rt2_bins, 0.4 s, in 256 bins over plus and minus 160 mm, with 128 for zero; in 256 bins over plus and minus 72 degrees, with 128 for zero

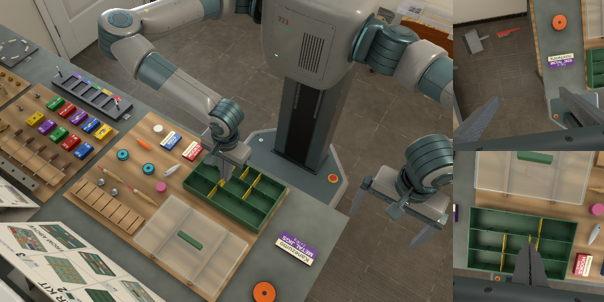R 507 6 101, 0 -1 -100, 1 -100 1, 1. L 493 422 258, 0 0 -100, 0 -100 0, 128. Base. Camera 975 352 1053, -46 -34 -82, -57 82 -1

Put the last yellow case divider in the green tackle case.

0 90 186 119 128 128 128 255 128 128 128 128 128 128 0 128 128 128
